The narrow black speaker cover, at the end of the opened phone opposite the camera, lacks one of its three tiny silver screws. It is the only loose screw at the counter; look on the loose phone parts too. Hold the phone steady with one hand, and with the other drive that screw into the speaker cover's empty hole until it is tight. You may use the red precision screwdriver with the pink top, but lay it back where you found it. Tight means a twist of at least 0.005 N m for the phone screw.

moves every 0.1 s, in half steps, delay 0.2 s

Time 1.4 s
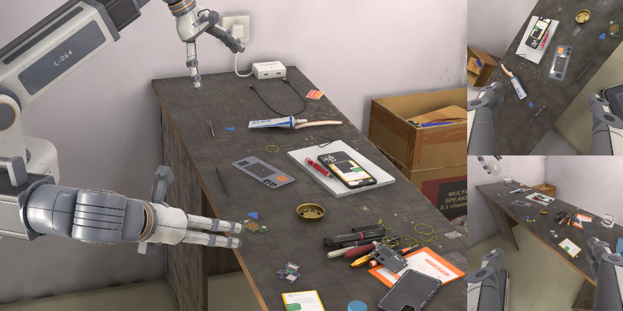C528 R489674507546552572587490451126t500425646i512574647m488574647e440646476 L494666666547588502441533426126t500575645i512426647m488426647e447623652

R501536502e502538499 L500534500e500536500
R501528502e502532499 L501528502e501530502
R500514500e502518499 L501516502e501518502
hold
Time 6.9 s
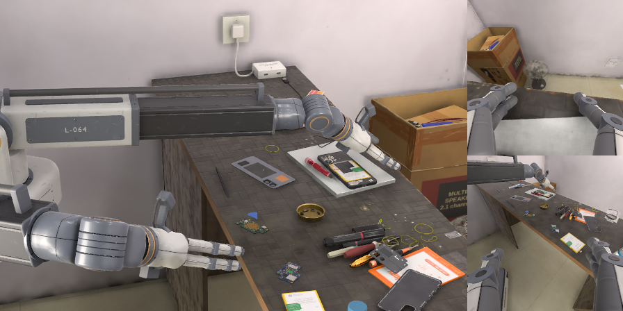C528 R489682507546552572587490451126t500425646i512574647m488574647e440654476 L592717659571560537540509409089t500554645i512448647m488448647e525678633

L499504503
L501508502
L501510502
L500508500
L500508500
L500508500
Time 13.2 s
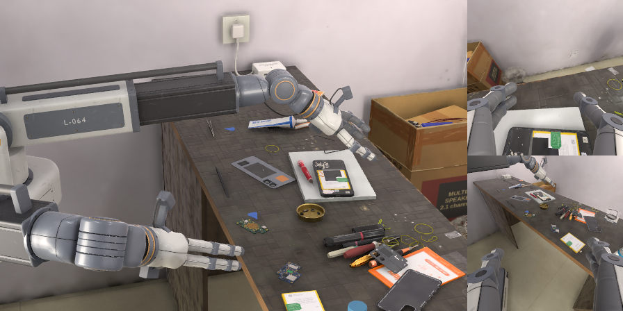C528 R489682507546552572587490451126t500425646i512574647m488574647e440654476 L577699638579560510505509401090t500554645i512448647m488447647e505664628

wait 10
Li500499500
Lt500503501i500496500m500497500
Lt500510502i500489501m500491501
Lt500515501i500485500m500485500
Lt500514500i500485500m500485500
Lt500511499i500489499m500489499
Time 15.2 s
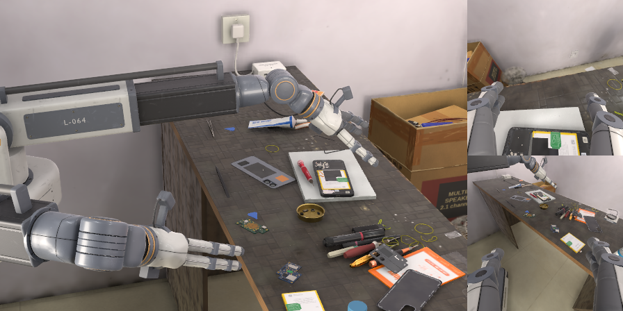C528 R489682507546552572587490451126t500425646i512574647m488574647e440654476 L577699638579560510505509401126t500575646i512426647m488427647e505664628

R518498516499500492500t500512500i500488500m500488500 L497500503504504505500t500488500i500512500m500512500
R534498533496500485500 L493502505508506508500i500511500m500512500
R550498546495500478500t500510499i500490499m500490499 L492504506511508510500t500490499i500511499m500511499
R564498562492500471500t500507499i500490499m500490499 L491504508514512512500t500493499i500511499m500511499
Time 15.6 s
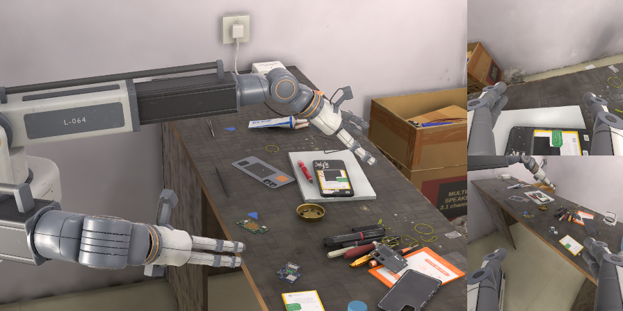C528 R493682510549550571586484452111t500435646i512563647m488563647e441655479 L577699638578562509502512401111t500565646i512437647m488437647e505663629

R568496573492500466500t500506500i500489500m500489500 L488504507515514515500t500494500i500511500m500512500
R569496579491500465500t500506500i500488500m500488500 L486506508516516517500t500494500i500512500m500513500
R565494579489502465500t500506500i500487497m500487497 L484506509516518517500t500493500i500513496m500513495
R559494581489504465500t500508500i500488493m500488493 L484506509516518517500t500492500i500512493m500512491
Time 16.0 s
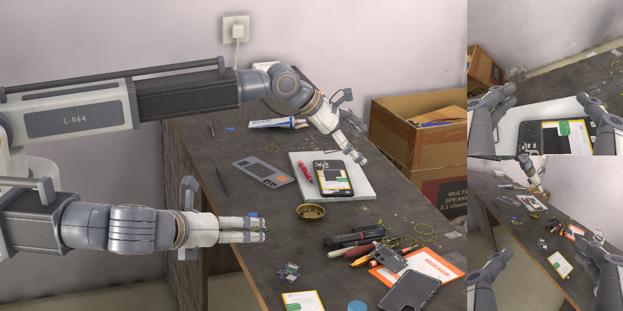C528 R507682524559542569580463454090t500443646i512551647m488551647e448658491 L574701640572569509491522403090t500557646i512450647m488451646e506661630

R555494581490504467500t500508500i500487486m500487486 L484506509516516517500t500491500i500513485m500513485
R550494581488506468500t500509498i500488487m500488487 L484506509513516516500t500491498i500512488m500511489
R544494581488508468500t500509494i500489491m500489491 L482506508513518516500t500491494i500511492m500511493
R537494580489508470500t500509491i500491497m500491497 L482506508513520516500t500491490i500510497m500510498
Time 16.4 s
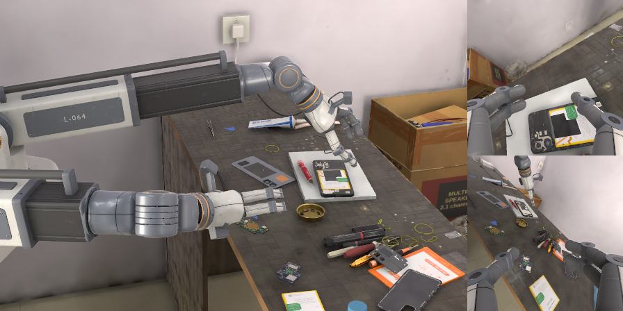C528 R520680541570532564568441456063t500453645i512533634m488533634e452662506 L571702642564576509476531408061t500547645i512468633m488468633e507658632

R533494577488508472500t500511487i500496499m500496499 L482506508513518516500t500489487i500506499m500506499
R527496578488508472500t500511489i500497500m500497500 L482506510512518517500t500489490i500505500m500505500
R521498578489510474500t500509493i500498500m500498500 L482506508512520517500t500491494i500505500m500504500
R515498576487510475500t500507498 L482506508512520517500t500493498
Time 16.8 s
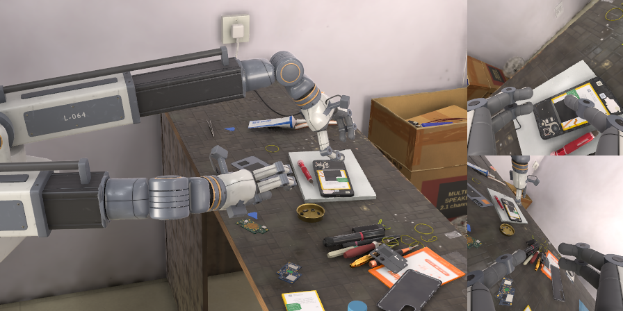C528 R528679559580521556549423459039t500469630i512525631m488525631e454666523 L566704644555583508458536417037t500531631i512477631m488478631e508656634

R512498573485510476500t500500503 L481506506511520515500t500494499
R507500571486512478500t500503500i500493497m500493497 L479506507509520516500t500493500
R502500571485514480500i500500499m500500499 L479508507509520516500t500495499i500501499m500501499
R495502570485514480500i500501500m500501500 L480508509509520516500t500497500i500501500m500501500
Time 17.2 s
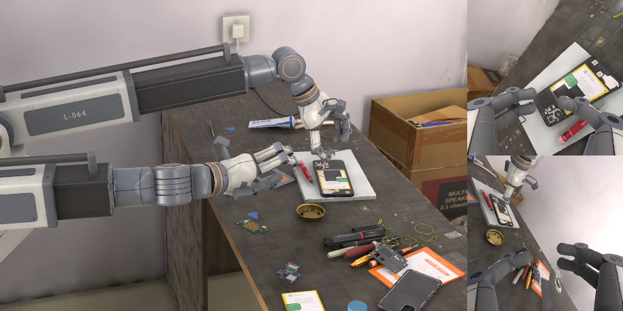C528 R530679572586513549534413463034t500472631i512523630m488523630e453671539 L562706645548588507444536426027t500524630i512480631m488480631e509655636

R491504569483514481500 L479508507509520516500t500499499i500502499m500502499
R482508573481516480500i500502501 L479508507509520516500t500495497i500505498m500505498
R471506580480520478500m500501501 L479508507507522517500t500499500i500499500m500499500
R469508570481518482500 L477508508506522515500i500498501m500498501
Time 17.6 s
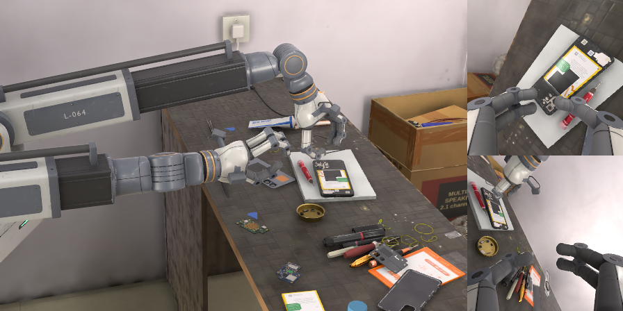C528 R529680587592506538518406472031t500475629i512523630m488523630e448675556 L557708646539592506430534437021t500521628i512483630m488482630e510654637

R474506550484514489500 L477508508506522515500
R482504529491508493500 L476508506504520515500
R489502516494506496500 L476508506504520515500
R494500507 L476508506504522515500
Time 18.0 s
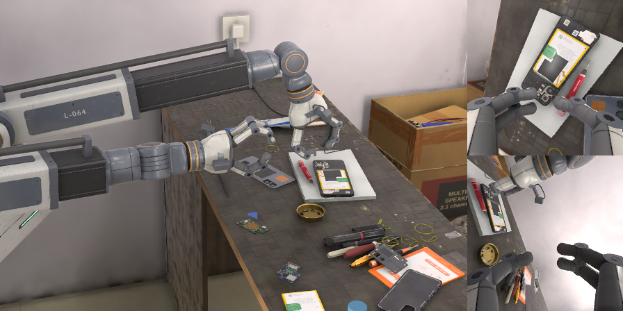C528 R523681598596501528506402482032t500475629i512524630m488524631e442679570 L552710648529596505417528451022t500520629i512481630m488481630e511654639

L478508505503524516500
L478508505503522516500
L476508506502522514500
L478506505501520513500
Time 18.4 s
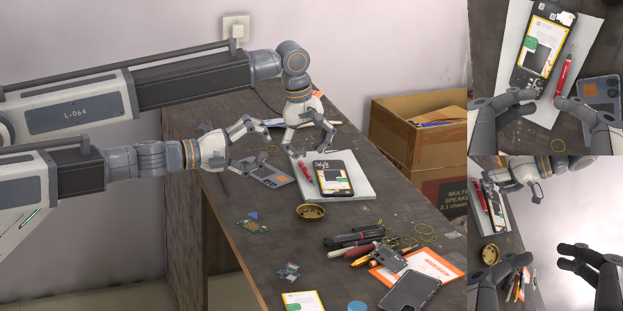C528 R522682599596500527505402483032t500475629i512524630m488524631e441679571 L547712649519598503408519466022t500520629i512481630m488481630e512654641

L482504503500516511500
L488502503501512508500
L493500503501508506500
L496500502
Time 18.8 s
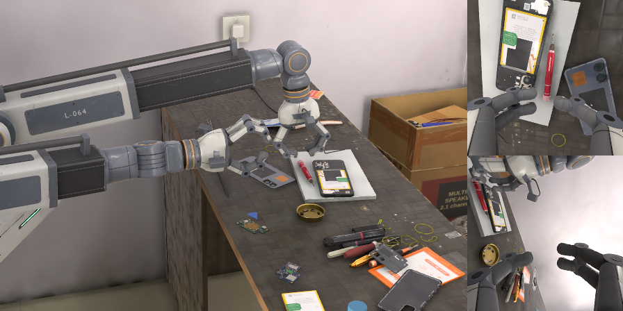C528 R522682599596500527505402483032t500475629i512524630m488524631e442679571 L543713650511599502403511478022t500520629i512481630m488481630e512655642

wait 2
L500498500
hold
L503506497
L508514494
L510520493
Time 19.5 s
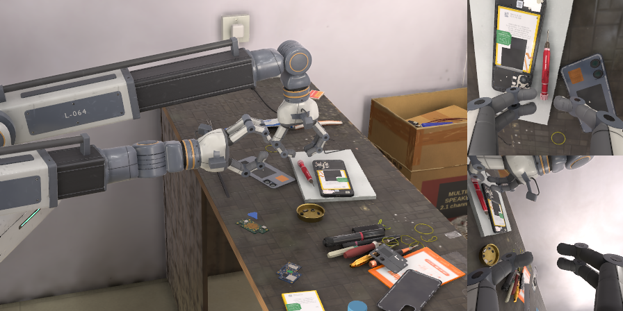C528 R522682599596500527505402483032t500475629i512524630m488524631e442679571 L543713650510599502403510479022t500520629i512481630m488481630e513655643

L507522495
L503516497
hold
hold
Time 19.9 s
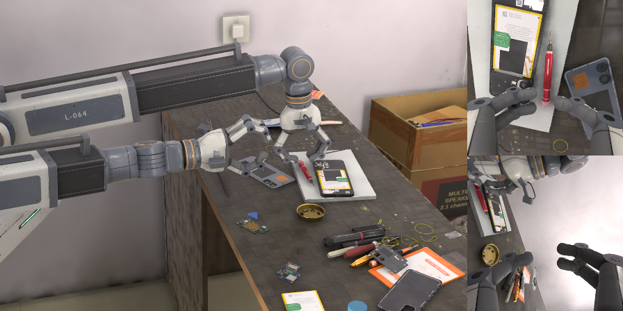C528 R522682599596500527505402483032t500475629i512524630m488524631e442679571 L544717649510599502403510479022t500520629i512481630m488481630e514659642

hold
L501502502502502499500
L502508504
L502510504
L500510504
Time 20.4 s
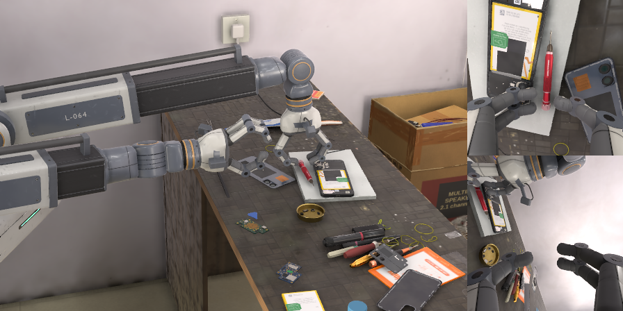C528 R522682599596500527505402483032t500475629i512524630m488524631e442679571 L544718649510599503403511480022t500520629i512481630m488481630e514660642

hold
hold
hold
L500500500
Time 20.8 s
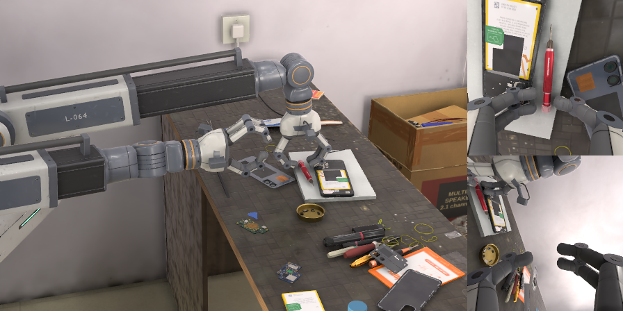C528 R522682599596500527505402483032t500475629i512524630m488524631e442679571 L544720650510599503403511480022t500520629i512481630m488481630e514661642

L503504501
L503508501
L500510500
L500498500
hold
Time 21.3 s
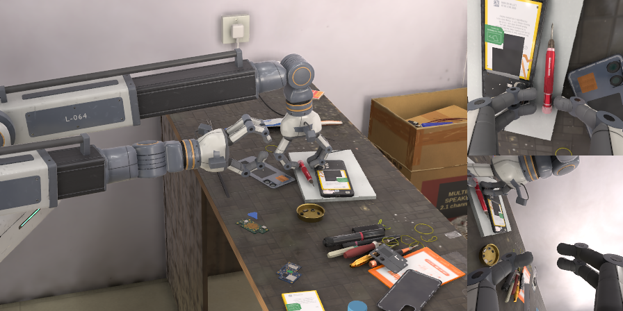C528 R522682599596500527505402483032t500475629i512524630m488524631e442679571 L545721650511599503403511480022t500520629i512481630m488481630e514662642

L500496500i500499501
hold
hold
hold
Lt500495500i500505500m500505500
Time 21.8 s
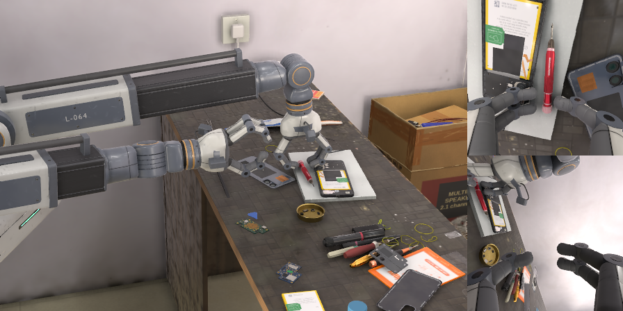C528 R522682599596500527505402483032t500475629i512524630m488524631e442679571 L545721650510599503403511480023t500521629i512481631m488481630e514661642

hold
Li500505500m500505500
Lt500497500i500505500m500505500
Lt500497500i500505500m500505500
Lt500497500i500505500m500505500
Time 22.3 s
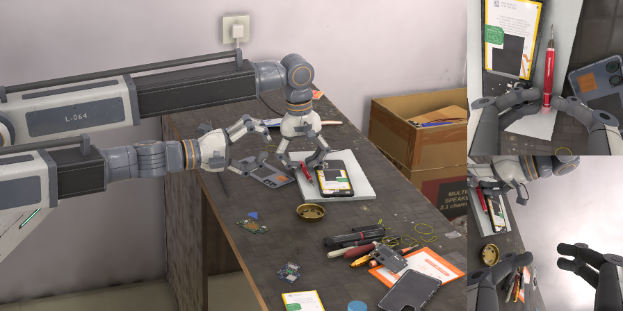C528 R522682599596500527505402483032t500475629i512524630m488524631e442679571 L545721650510599503403511480012t500516629i512486631m488486630e514661642

Lt500501500i500505500m500505500
Li500505500m500499500
Lt500499499i500501499m500500499
Lt500495498m500501499
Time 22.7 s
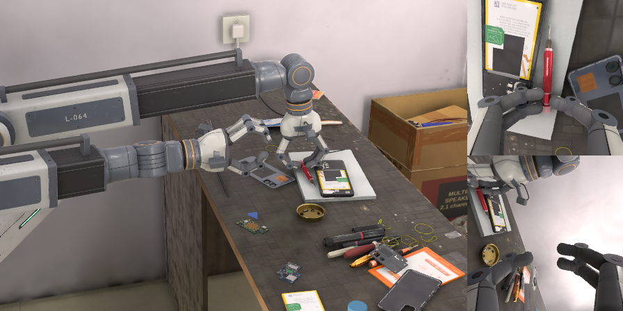C528 R522682599596500527505402483032t500475629i512524630m488524631e442679571 L545720650510599503403511480008t500516630i512491631m488490631e514661642

Lt500493497i500501498m500504498
Lt500496498m500503499
Lm500504499
Lt500496498i500503499
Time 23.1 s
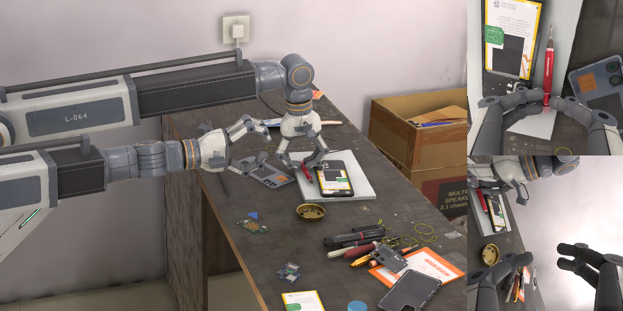C528 R522682599596500527505402483032t500475629i512524630m488524631e442679571 L544721650510599503403511480006t500514629i512491630m488489630e514661642

hold
Lt500495497i500504498m500505497
hold
L500498500
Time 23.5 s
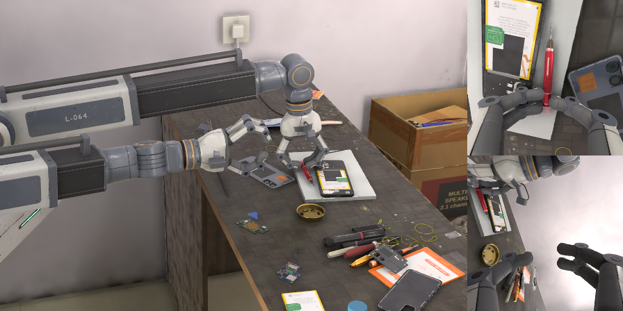C528 R522682599596500527505402483032t500475629i512524630m488524631e442679571 L545721650510599503403511480006t500514629i512491631m488490631e514661642

L498494501
L497486499497498499500
L497476499
L497470499
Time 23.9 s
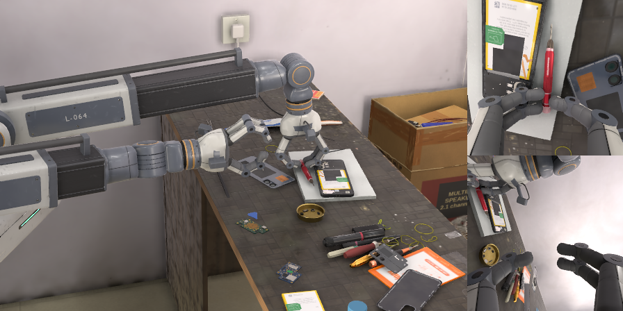C528 R522682599596500527505402483032t500475629i512524630m488524631e442679571 L544719650510599502403511479006t500514629i512491630m488490630e514660642

L498468501
L497474499
L498486501
hold
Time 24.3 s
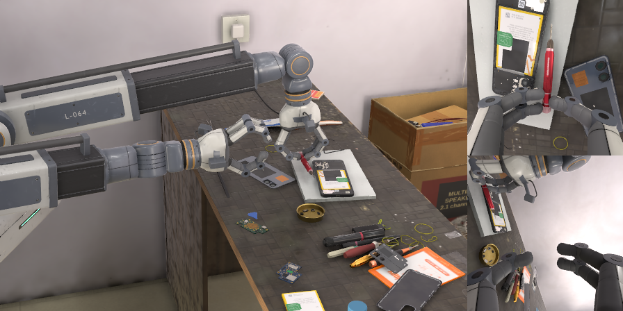C528 R522682599596500527505402483032t500475629i512524630m488524631e442679571 L544714650511599502403511479006t500514629i512491630m488490630e513655643

L500498500
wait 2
L500488489501500502500
L498474475504500505500
L496450450506498508500
